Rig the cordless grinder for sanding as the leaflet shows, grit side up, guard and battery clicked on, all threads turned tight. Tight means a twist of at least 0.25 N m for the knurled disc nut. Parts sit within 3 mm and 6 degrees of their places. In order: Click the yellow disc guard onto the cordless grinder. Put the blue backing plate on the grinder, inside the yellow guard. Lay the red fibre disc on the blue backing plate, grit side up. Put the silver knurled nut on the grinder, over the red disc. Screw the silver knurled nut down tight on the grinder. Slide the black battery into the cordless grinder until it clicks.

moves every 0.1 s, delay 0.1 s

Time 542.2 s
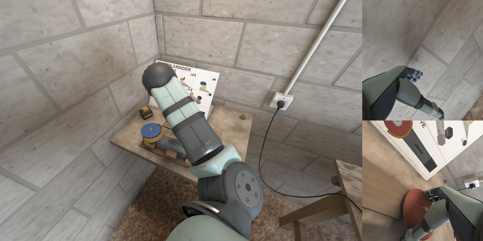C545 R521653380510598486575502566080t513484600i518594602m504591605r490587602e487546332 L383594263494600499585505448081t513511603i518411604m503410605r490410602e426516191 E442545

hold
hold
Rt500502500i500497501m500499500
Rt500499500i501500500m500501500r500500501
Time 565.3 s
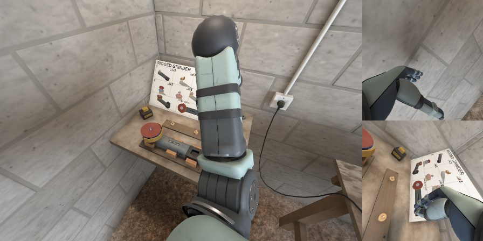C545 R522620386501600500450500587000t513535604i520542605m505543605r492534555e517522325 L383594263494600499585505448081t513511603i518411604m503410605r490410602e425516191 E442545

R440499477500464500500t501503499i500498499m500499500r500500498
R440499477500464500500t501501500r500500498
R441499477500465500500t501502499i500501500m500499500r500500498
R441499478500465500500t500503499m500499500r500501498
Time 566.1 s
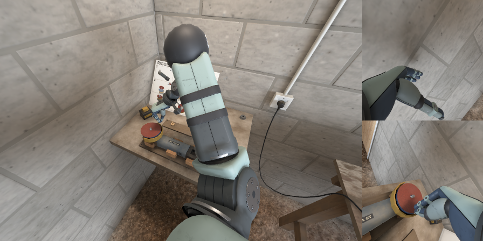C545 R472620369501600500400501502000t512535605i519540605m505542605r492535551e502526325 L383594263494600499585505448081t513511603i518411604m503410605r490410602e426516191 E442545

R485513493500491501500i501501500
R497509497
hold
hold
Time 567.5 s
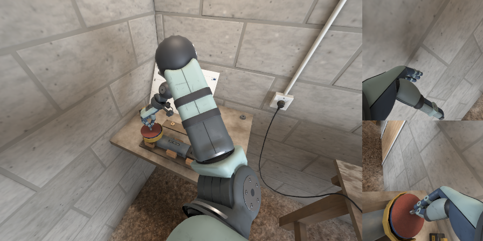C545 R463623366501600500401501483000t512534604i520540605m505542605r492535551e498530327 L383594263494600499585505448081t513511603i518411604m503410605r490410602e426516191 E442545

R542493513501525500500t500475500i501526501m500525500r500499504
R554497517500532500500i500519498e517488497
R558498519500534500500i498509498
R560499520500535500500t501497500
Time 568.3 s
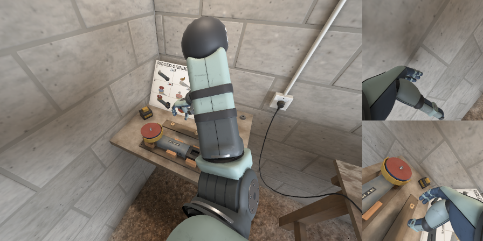C545 R503620379500600500420501560049t512508604i520570606m506570605r492534556e513522325 L383594263494600499585505448081t513511603i518411604m503410605r490410602e425516191 E442545

R559499519501535500500
R559499519500535500500
R559499520500535499500
R559500520500535499500
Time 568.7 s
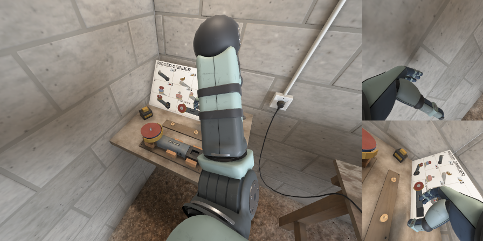C545 R527620388500600500460500592049t512508604i520570606m506570605r492534556e518522326 L383594263494600499585505448081t513511603i518411604m503410605r490410602e425516191 E442545

R559499519500535500500
R559499519500535500500
R559499519500535500500
R559499519501535499500
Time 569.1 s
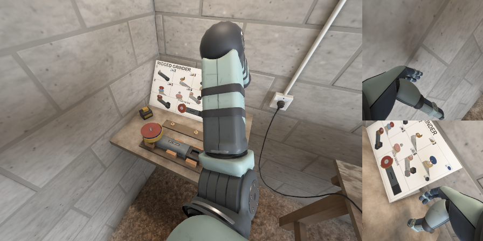C545 R552620397500600499510501599049t512508604i520570606m506570605r492534556e522526330 L383594263494600499585505448081t513511603i518411604m503410605r490410602e425516191 E442545

R559499519501535499500
R559499519500535500500
R558500519500534500500
R555506518501532500500
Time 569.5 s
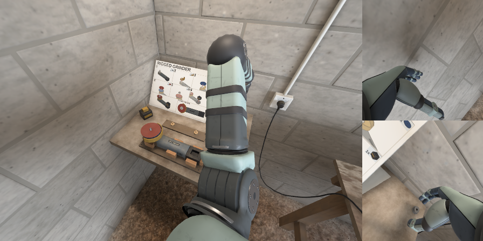C545 R577620405500600500557500582049t512508604i520570606m506570605r492534556e528533336 L383594263494600499585505448081t513511603i518411604m503410605r490410602e425516191 E442545

R548513516501529499500
R536524511500522499500
R523531507500514500500
R512535502501507500500
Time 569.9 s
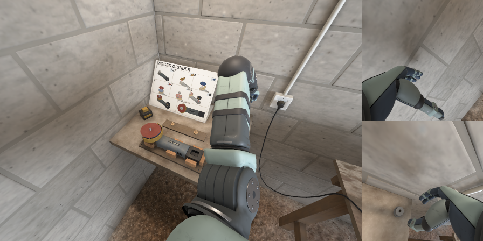C545 R596626412500600500585500552049t512508604i520570606m506570605r492534556e538548343 L383594262494600499585505448081t513511603i518411604m503410605r490410602e425516191 E442545

R505534500
R501528499
R500520498
R500511498500500500500
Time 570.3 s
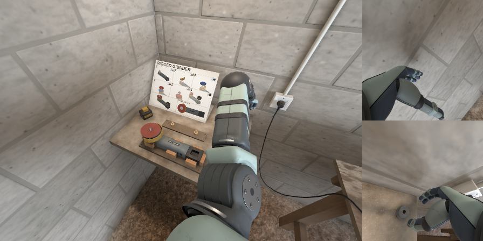C545 R600640413500600500589500547049t512508604i520570606m506570605r492534556e542560345 L383594262494600499585505448081t513511603i518411604m503410605r490410602e425516190 E442545

hold
R500499499
hold
hold
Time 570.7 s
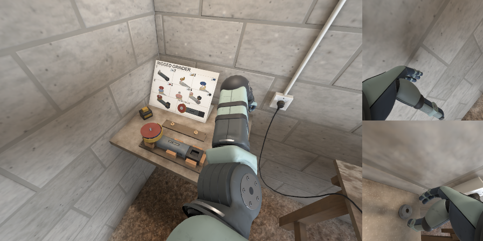C545 R600643413501600500589500546049t512508604i520570606m506570605r492534556e543562346 L383594262494600499585505448081t513511603i518411604m503410605r490410602e425516191 E442545

hold
R500505500
R499513501
R499521500
R500523500
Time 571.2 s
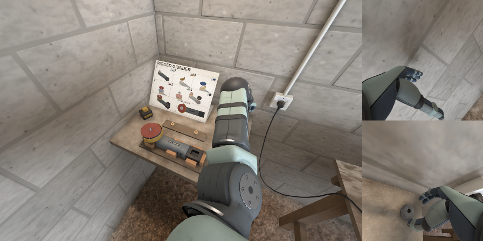C545 R600646414501600500589500546049t512508604i520570606m506570605r492534556e543564346 L383594262494600499585505448081t513511603i518411604m503410605r490410602e425516191 E442545

R501519499
R500512498
R500505498
hold
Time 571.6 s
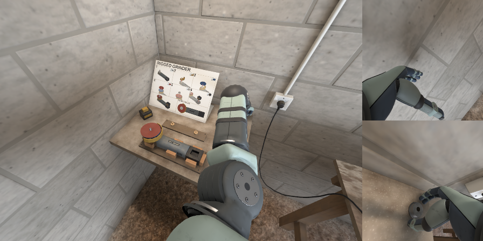C545 R599654414501600500589500547049t512508604i520570606m506570605r492534556e545571346 L383594262494600499585505448081t513511603i518411604m503410605r490410602e425516190 E442545

hold
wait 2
Rt500505500i500497500m500496500
Rt500506500i500496500m500495500
Rt500506500i500496500m500495500
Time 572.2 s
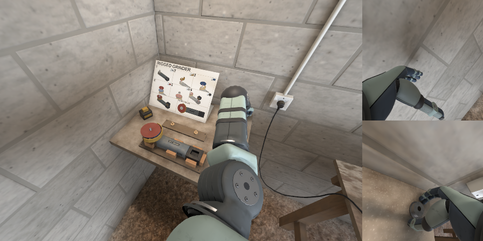C545 R600654414501600500589500546045t513510604i520568606m506568605r492534556e545572347 L383594262494600499585505448081t513511603i518411604m503410605r490410602e425516191 E442545

Rt500504500i500495500m500495500
Rt500504500i500495500m500495500
Rt500504500i500494500m500495500
Rt500504500i500494500m500495500
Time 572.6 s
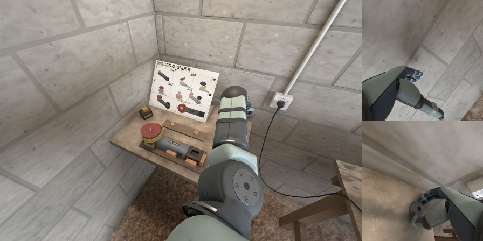C545 R600654414501600500589500546033t513516604i520563606m505562605r492534556e545572347 L383594262494600499585505448081t513511603i518411604m503410605r490410602e425516191 E442545

Rt500504500i500494500m500495500
Rt500504500i500493500m500495500
Rt500505499i499496499m500498499
Rt501517496i499493497m499493497r500500498
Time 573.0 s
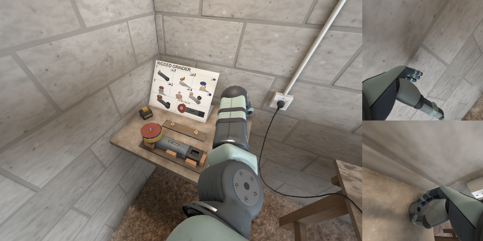C545 R600654414501600500589499547027t513517605i520557606m506557606r492534556e545572347 L383594262494600499585505448081t513511603i518411604m503410605r490410602e425516191 E442545

Rt503527491i498489496m499489495
R500495498t503528490i498487496m499487495r500500497
R500487498t503528490i498486496m500486494
R500476499m500485494r500500498
